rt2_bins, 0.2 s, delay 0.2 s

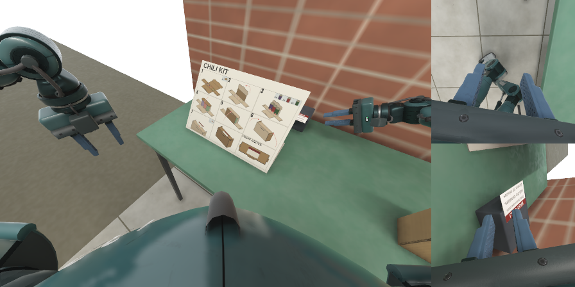R 580 -421 921, 48 69 -54, 31 45 84, 25. L 351 291 1002, 0 0 -100, 65 -76 0, 50. Base. Head 2 48. Camera 108 3 1287, 67 2 -74, 3 -100 0

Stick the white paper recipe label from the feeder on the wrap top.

0 132 133 128 128 128 130 196 128 128 128 128 128 128 139 128 128 128 128 128
